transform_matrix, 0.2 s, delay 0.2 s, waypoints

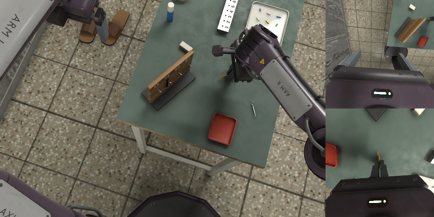R 609 51 24, -4 10 -99, 93 37 0, 4. L 458 412 348, 0 0 -100, 0 -100 0, 110. Camera 192 151 925, 26 7 -96, 31 -95 2
right matrix: -0.369 0.929 -0.040 0.609 0.923 0.371 0.101 0.051 0.108 0.000 -0.994 0.024; gripper: 0.004
left matrix: 1.000 0.000 -0.003 0.458 0.000 -1.000 -0.002 0.412 -0.003 0.002 -1.000 0.348; gripper: 0.110

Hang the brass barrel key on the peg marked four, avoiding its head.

right matrix: -0.246 0.969 0.033 0.594 0.900 0.216 0.379 0.067 0.360 0.123 -0.925 0.064; gripper: 0.005
left matrix: 1.000 0.000 -0.001 0.457 0.000 -1.000 -0.001 0.412 -0.001 0.001 -1.000 0.349
